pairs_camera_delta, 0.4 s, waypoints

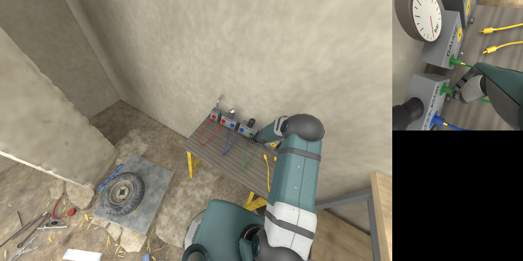R 409 51 971, -20 -31 93, 52 77 37, 0, tips 14 41 124, 16 57 126, 7 43 69. Base. Camera 856, 0 -62 -79

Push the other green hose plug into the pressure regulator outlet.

position x=-6 y=+6 z=+0 rotation rx=+0.9 ry=+0.2 rz=-0.2 thumb thumb_x=+1 thumb_y=+4 thumb_z=-2 index index_x=+1 index_y=-10 index_z=-3 middle middle_x=+0 middle_y=+0 middle_z=+0 | base forward=+0 left=+0 turn_left=+0.0
